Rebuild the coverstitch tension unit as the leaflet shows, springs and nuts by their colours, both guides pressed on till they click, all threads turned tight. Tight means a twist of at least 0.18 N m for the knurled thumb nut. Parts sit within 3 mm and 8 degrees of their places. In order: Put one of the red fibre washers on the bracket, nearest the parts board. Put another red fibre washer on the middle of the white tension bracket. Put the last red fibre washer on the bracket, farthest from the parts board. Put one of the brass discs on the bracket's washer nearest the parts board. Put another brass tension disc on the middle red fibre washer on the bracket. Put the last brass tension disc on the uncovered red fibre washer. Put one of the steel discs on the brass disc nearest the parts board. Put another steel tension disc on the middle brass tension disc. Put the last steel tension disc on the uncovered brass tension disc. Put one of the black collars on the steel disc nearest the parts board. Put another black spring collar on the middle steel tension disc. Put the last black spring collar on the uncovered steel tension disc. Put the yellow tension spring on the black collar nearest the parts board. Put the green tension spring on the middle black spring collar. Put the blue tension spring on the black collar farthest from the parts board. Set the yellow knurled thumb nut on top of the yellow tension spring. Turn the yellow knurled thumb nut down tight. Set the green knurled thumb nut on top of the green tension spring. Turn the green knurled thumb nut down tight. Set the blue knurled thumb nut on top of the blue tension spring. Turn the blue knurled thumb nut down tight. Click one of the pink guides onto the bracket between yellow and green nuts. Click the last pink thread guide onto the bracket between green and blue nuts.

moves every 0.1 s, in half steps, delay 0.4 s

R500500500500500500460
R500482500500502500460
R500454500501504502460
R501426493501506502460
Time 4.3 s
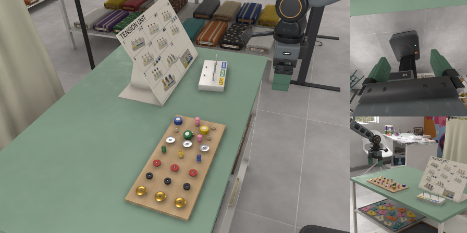C539 R560613423499600500526500596094e624525382

R503410483502510504460
R507408465502512504460
R512414449502512504467
R514426435502510504500
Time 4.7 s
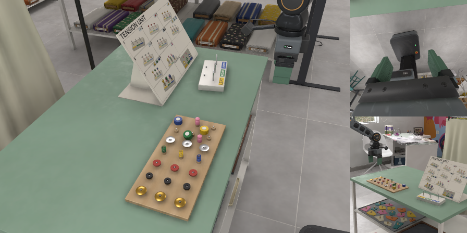C539 R560606423498600500528500596079e626524381

R518438424502510504500
R519452414499512503500
R521462409499512503500
R519476417502512504500
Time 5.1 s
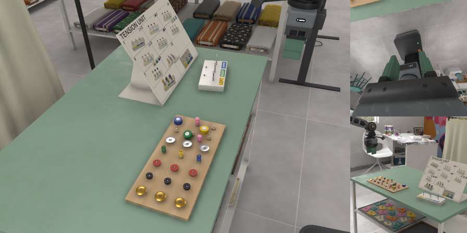C539 R562590416496600502535500594047e635521374

R516488429502512504500
R511496454501508502500
R504500480
hold
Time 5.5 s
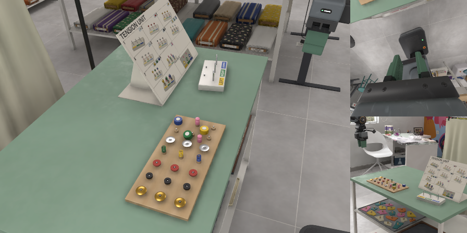C539 R566579399494600503542500591032e647520367

hold
hold
B505500497
B517500491
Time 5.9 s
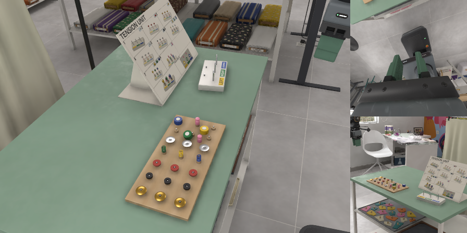C539 R568577389492600505547500588032e654520365

B533499482
R494502501 B546499474
R496502502 B554499471
B555499471
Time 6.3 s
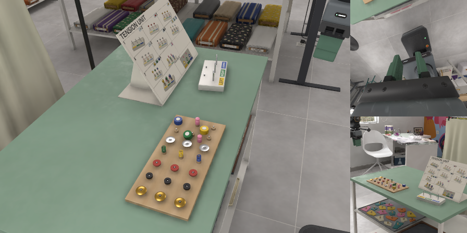C539 R568577389492600504547500588032e653520365

B549499472
B537499478
B522500489
B512500497
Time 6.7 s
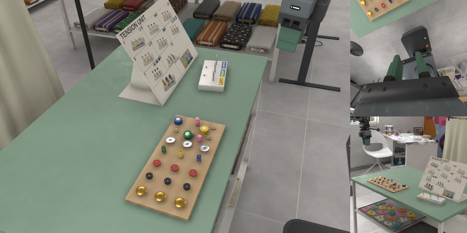C539 R550577402493600505554500584032e637520371

R503498496 B516500501
B530500499
B545500498
B553500496
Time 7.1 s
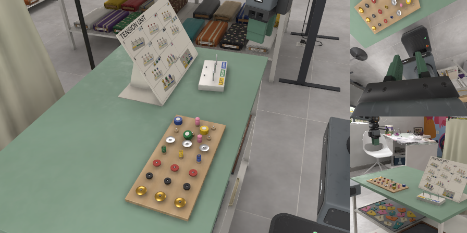C539 R540577412493600505558500581032e622520377

B554500496
B549500496
B539500497
B524500498
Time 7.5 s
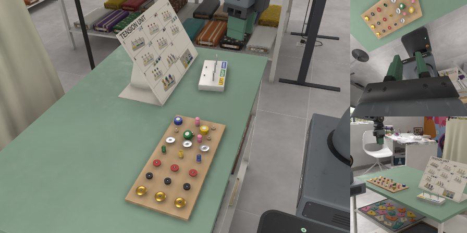C539 R527577417493600505558500581032e611520382

hold
hold
hold
hold
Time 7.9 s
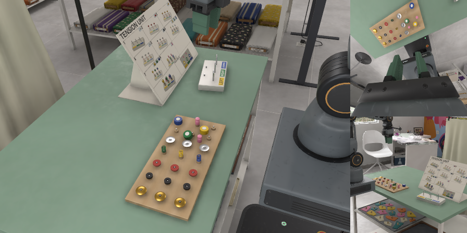C539 R510577426493600505559500581032e593520390

R491528491499492498500
R486558480499486498500
R479584472498482496500
R476594470498482496500
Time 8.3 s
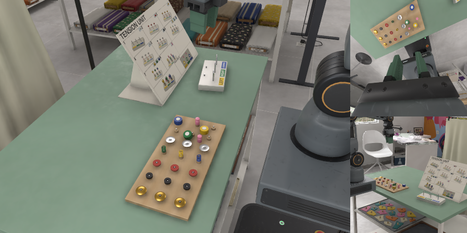C539 R509577426493600505559500581032e591520390

R476598470496482497500
R476600470497484499500
R475600468499482498500
R475600468498482496500
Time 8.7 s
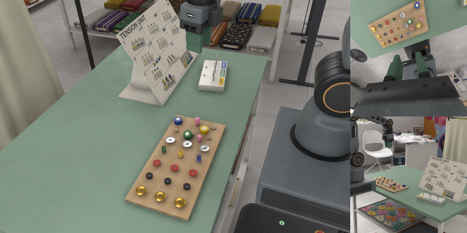C539 R507587422494600504552500585032e587520392

R473598469498482496500
R475598468497484499500
R474596466497482499500
R472592467499482498500
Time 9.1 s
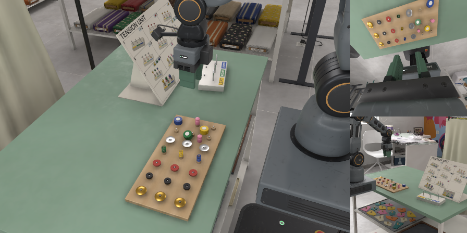C539 R501611415496600502540499592032e576520395

R473578469499482498500
R478560473499484498500
R487532484499490498500
hold
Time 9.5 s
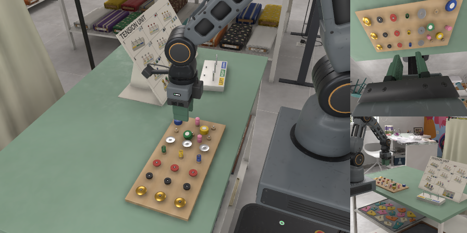C539 R496632408499600500528500596032e560524398

R500500500
hold
R496498502
R479488502
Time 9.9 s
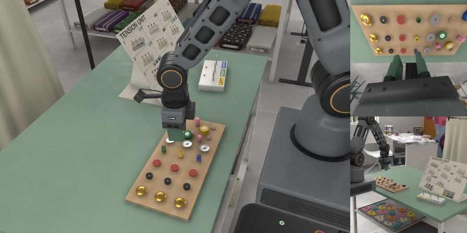C539 R492642404500600500519500598032e548529397

R459486503
R441518503
R434560502498500501500
R445588501
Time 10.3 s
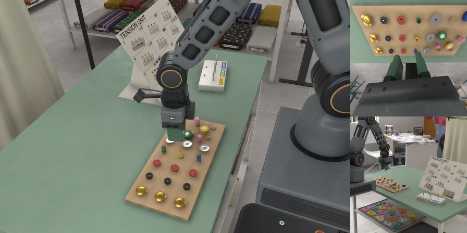C539 R491642404500600500519500598032e548529397

R465594502499500503500
R483580502
R494558501
R498530501
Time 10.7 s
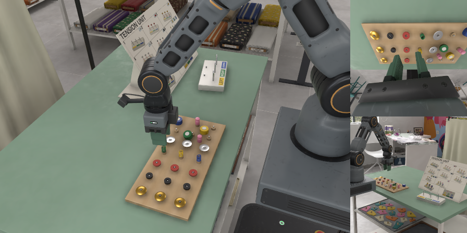C539 R479648404500600499519501598032e539535398

R502510499
hold
hold
R499510498
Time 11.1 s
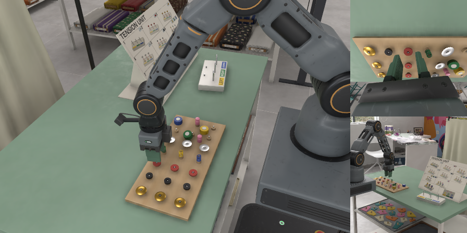C539 R476663404499600499519501598032e527545399

R499522498
R499530498
R500530500
R500522500
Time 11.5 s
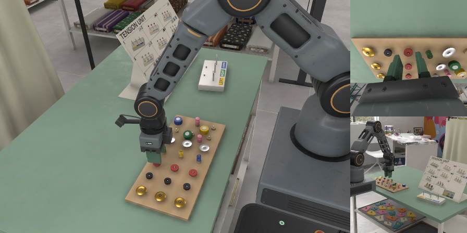C539 R476664404499600499519501598032e527545399

R500514500
hold
R500502500
R500500500500500500485
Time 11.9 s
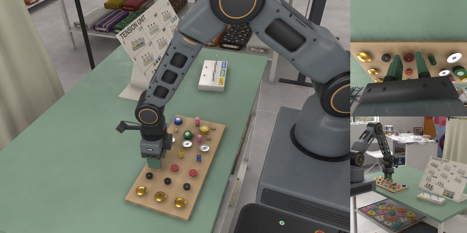C539 R476670404499600499519501598032e524549400

hold
hold
hold
hold
hold
